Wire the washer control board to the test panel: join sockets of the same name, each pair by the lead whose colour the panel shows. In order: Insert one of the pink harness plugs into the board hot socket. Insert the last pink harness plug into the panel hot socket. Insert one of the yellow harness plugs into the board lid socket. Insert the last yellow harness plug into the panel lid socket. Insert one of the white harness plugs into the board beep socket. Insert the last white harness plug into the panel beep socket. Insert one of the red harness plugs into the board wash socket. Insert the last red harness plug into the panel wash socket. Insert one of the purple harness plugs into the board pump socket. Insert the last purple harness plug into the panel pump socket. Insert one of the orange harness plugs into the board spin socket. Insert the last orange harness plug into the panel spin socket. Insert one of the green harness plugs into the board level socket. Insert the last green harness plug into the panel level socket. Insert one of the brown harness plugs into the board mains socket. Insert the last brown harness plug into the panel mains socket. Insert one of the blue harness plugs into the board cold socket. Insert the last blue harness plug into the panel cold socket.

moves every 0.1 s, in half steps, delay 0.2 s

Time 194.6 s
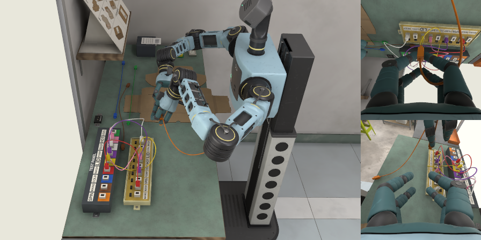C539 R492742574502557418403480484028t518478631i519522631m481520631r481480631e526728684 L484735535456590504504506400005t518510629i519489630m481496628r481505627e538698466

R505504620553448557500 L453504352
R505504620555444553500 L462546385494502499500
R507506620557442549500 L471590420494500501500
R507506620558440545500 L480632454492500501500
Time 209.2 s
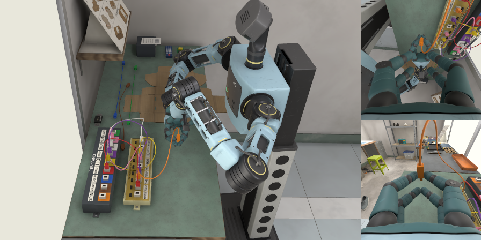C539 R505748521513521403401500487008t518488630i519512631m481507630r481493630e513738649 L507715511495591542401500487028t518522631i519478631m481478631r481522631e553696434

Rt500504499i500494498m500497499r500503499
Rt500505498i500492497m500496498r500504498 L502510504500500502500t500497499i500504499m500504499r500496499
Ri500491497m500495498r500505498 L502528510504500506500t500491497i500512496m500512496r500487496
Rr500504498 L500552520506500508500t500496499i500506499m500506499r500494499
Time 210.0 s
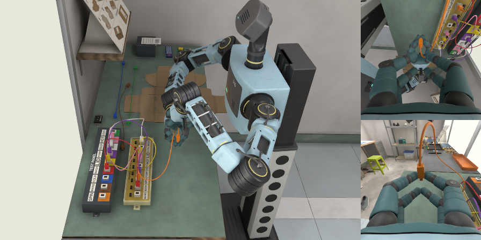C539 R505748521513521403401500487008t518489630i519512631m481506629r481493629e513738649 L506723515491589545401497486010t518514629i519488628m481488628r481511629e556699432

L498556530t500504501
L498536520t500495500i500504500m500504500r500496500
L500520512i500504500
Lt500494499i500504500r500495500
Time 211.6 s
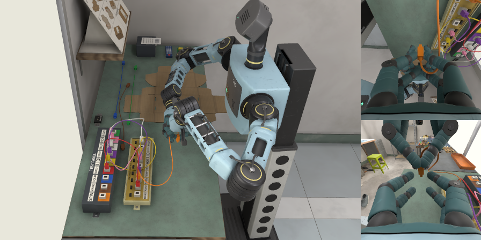C539 R504746529513524404401497486026t519478631i519521631m481520631r481480631e518734658 L505736521489587547401495486006t518510630i519488631m481494629r481505629e554703433

R476494608545478561500 L412506473492454492500
R474496606549474565500 L381506464488438488500
R472498606551470565500e513428536 L359508456488426488500t501472481i500544462
R472498606553466563500 L353508446488418490500
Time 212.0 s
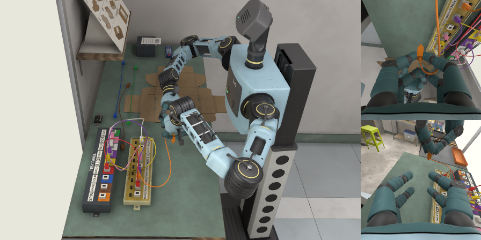C539 R500745546512546412407473474028t519478631i519522631m481522631r481478631e521722667 L496737518485589543404498471005t518509629i519488631m481495629r481504628e548702435

R474498606555460559500 L355510432490414492500
R474498606557458555500e504468510 L363512414492412496500e456488527
R474498604557456553500e504464510 L371514398494412500500
R474498604557454551500 L378516384496412504500
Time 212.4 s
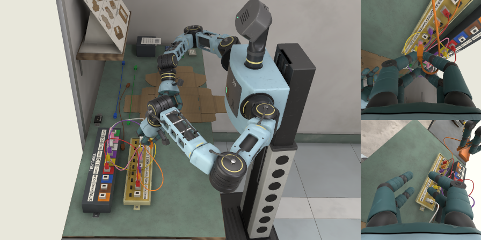C539 R495745563506572431427455448028t519478631i519522631m481522631r481478631e523713671 L472738509476593529425501433005t519509629i519488631m481495629r481504628e539701441

R474498604559450547500 L382518378498412506500
R474500604559446539500 L388520380500414510500
R474500604562444535500 L396526386500420512500
R475500600562446529500 L411538405500434512500
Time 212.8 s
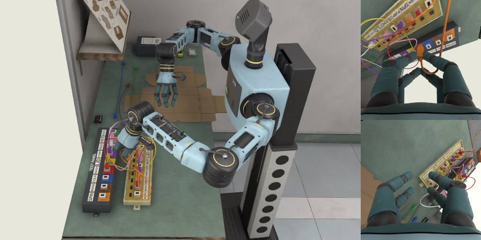C539 R491745580498590456456460420028t519478631i519522631m481522631r481478631e524709673 L452740491465593514464500407005t519509629i519488631m481495629r481504628e535701443

R477500596562448527500 L431554429500450508500
R481500584554454523500 L453570455500468506500
R485500566542464519500 L470580476
R491500544528476512500 L484578490
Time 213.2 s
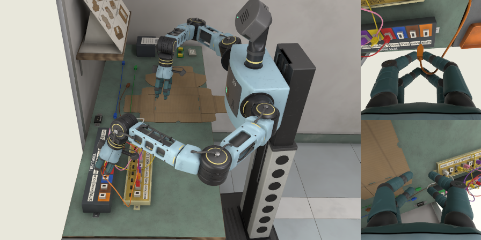C539 R487745596491598485488484402029t519478631i519522631m481522631r481478631e524707673 L438747477459591501498500400005t519509629i519488631m481495629r481504628e531704447

R496502524 L492564496
L496544498
R502502504504498500500
hold
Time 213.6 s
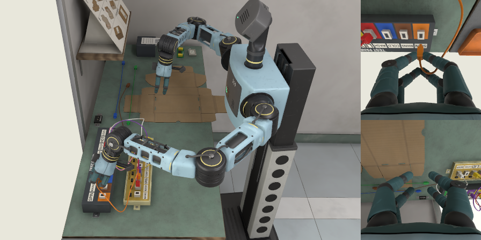C539 R485745603485599498502498400029t519478631i519522631m481522631r481478631e524706673 L435758475458591499503500400005t519509629i519488631m481495629r481504628e530708448

hold
hold
hold
L504516500506504510500e512502488
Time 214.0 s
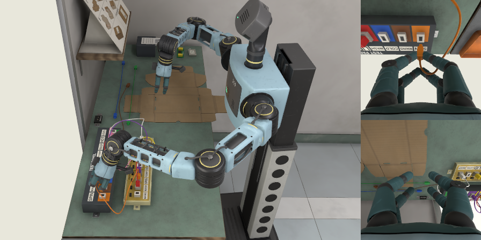C539 R485745604486599499502499400029t519478631i519522631m481522631r481478631e524706673 L434760475458591498503500400005t519509629i519488631m481495629r481504628e530708448

L506530498510508520500
L508534498510508518500
L506528496
L504522498504502506500
L502520502
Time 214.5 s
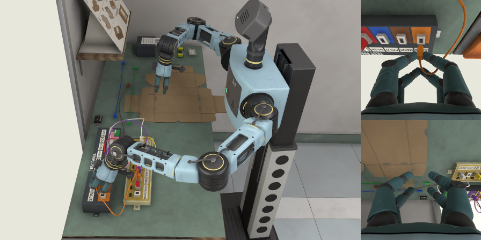C539 R485745604486599499502499400029t519478631i519522631m481522631r481478631e524706673 L435764475451587503500504400005t519509629i519488631m481495629r481504628e534710445

L502520502
L502520500
R500502500 L502524498
L500528496
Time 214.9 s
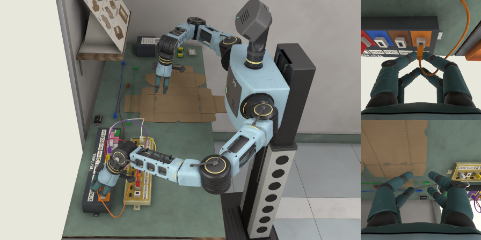C539 R485745604486599499502499400029t519478631i519522631m481522631r481478631e524706673 L435766475449586505499505400005t519508629i519488631m481495629r481504628e534711445

hold
hold
hold
L496514498
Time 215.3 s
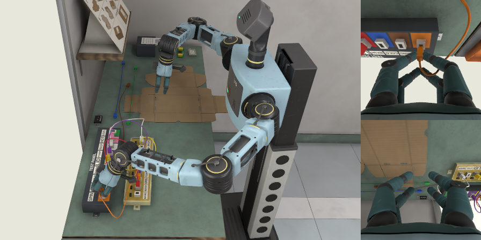C539 R486745604485599499502499400029t519478631i519522631m481522631r481478631e524706673 L435766475449586505499505400004t519508628i519488630m481495629r481504628e534711445

L496502500
L500492500
L504486500
L506486500
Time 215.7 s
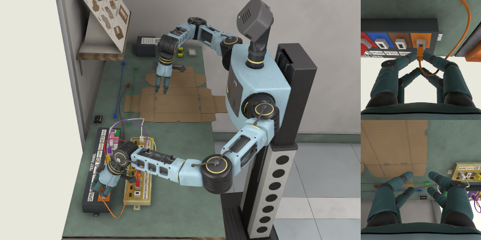C539 R485745604486599499502499400029t519478631i519522631m481522631r481478631e524707673 L435766475449586505499505400005t519508628i519488630m481495629r481504628e534711445

hold
R506500500500500502500 L506492500
hold
R502502500
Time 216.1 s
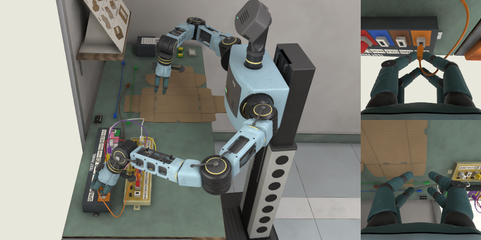C539 R485745604486599499502500400029t519478631i519522631m481522631r481478631e524706673 L435764475449586505499505400005t519509629i519488630m481495629r481504628e535710444

hold
hold
L500498500502502498500
L500498500502506498500
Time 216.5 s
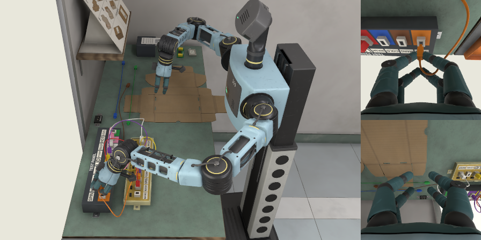C539 R485745604485599499502500400029t519478631i519522631m481522631r481478631e524706673 L435764474449586505499505400005t519509629i519488630m481495629r481504628e535710444

L498504500
L500510500
L502516500
L502518500
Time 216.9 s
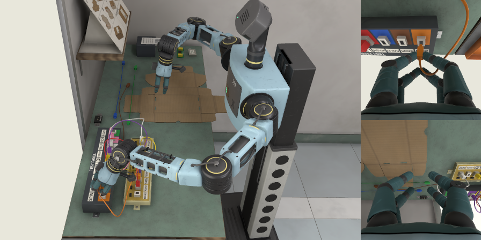C539 R485745604485599499502500400029t519478631i519522631m481522631r481478631e524706673 L435764475450587507497506400005t519509629i519488630m481495629r481504628e534711444

L502518500
L502520498
L502520498
L502522496
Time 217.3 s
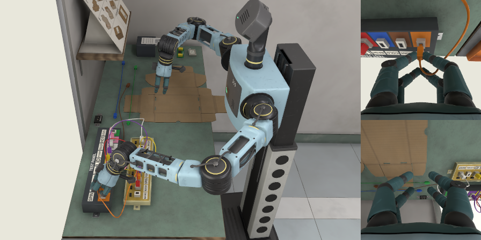C539 R485745604485599499502500400029t519478631i519522631m481522631r481478631e524706673 L435766475450586507496506400005t519509629i519488630m481495629r481504628e534711445

L500522498
hold
L500514498
L502510498500500500500
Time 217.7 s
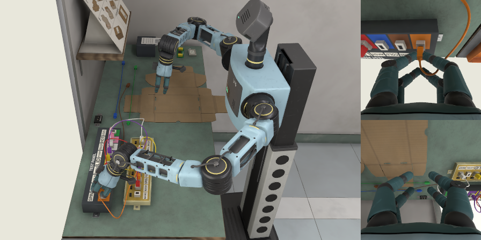C539 R485745604485599499502499400029t519478631i519522631m481522631r481478631e524706673 L435767474450586507496506400005t519508628i519488630m481495629r481504628e534712445

hold
hold
L500520496
L500530496
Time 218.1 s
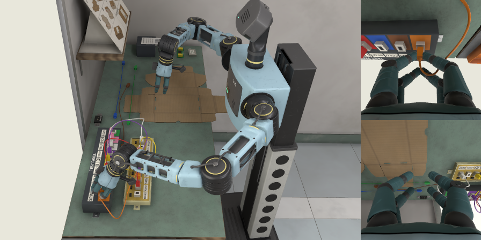C539 R485745604485599499502499400029t519478631i519522631m481522631r481478631e524706673 L435768474450587507496506400005t519508628i519488630m481495629r481504628e534712445

L500532496
L500528496
L500518496
L500506498
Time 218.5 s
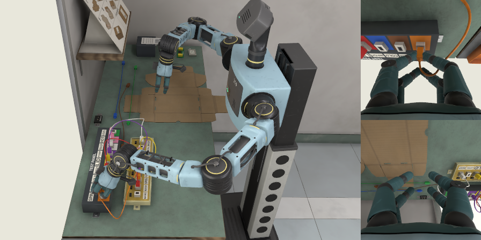C539 R486745604485599499502499400029t519478631i519522631m481522631r481478631e524706673 L435768474450586507496506400004t519508628i519488630m481495629r481504628e534713445

L500504498
hold
hold
L500506498
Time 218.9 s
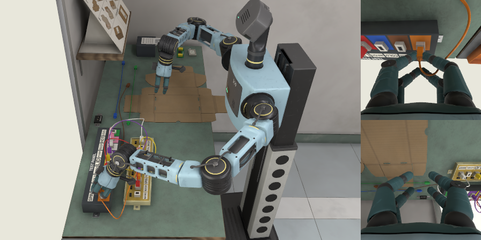C539 R485745604485599499502499400029t519478631i519522631m481522631r481478631e524707673 L435768474451587507496506400005t519508628i519488630m481495629r481504628e534712445

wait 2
R494512496500486500500t500497500i500503500m500503500r500497500 Lt500485492i500526485m500522486r500478486
R484526494500468498500 Lt499500500i500501500m500499500r500499500
R470546490500440496500i500502500 L502502498t500502500i500498500m500498500r500502500
R456566485500416496500e488512492 L508492498t500504500i500497500m500496500r500504500
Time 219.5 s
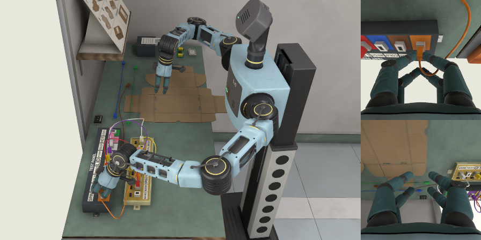C539 R485745604485599499504499400029t519477631i519523631m481522631r481478631e524707673 L435768474451587507496506400005t519508628i519487631m481495629r481504629e534712445

R446580483498394498500e484520486 L518474496t500504500i500497499
R440588481496382500500e478526480 L530450494t500501500i500501499m500501499r500500499
R438590479494376502500e472532474 L546424495t500506501i500494500m500490501r500511501
R434590479492374506500e466530468 L558406493t500507502i500495501m500489502r500512502
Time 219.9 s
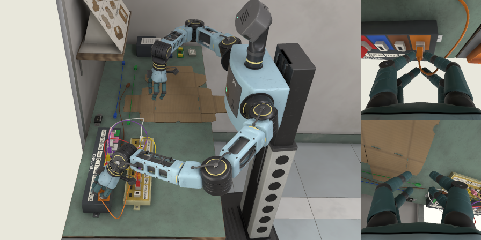C539 R477756601490599493549498413034t519475631i519525631m481525631r481475631e521710671 L436766474450587507496506400014t519513629i519483631m481491629r481508629e536711443

R430584477490376508500 L568396493500500498500t500508502m500489502r500512502
R430576477490384510500 L576396495500500496500i500498500m500493501
R440560479490406510500 L592410507500500490500t500503501r500504501
R454544485492430508500 L608434520498498484500e546468475
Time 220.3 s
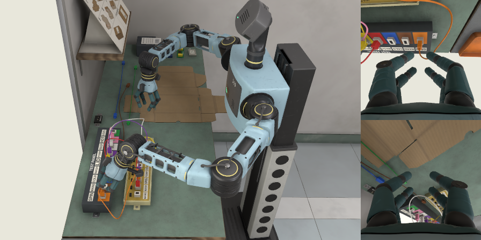C539 R467769597497599484593496463034t519475631i519525631m481525631r481475631e516715665 L445751473450586507497506400025t519520630i519479631m481481631r481519631e544706438

R474526492494458506500 L627464536496498476500e544476481
R488514496 L643490546494496470500e540480485
L651508554494496466500
R500502500500498502500 L655516558495496464500
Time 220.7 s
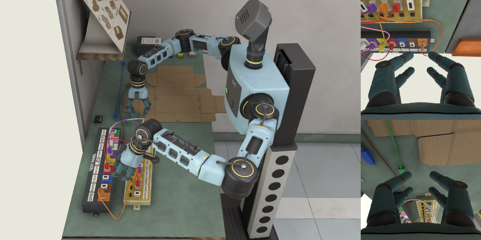C539 R460776595501598479600499500034t519475631i519525631m481525631r481475631e513718661 L462741476457590505498505400027t519522631i519478631m481478631r481521631e552701434

L651518556495496464500
L641518552494496466500
L615514544494498472500
L586512531496498478500
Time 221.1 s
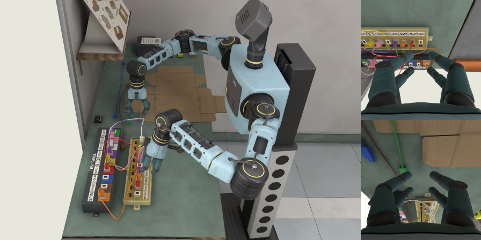C539 R459776595501598479600499502034t519475631i519525631m481525631r481475631e513718661 L486743485473596502501502400028t519522631i519478631m481478631r481521631e557701432

L552508519
L528506510
hold
R502502500
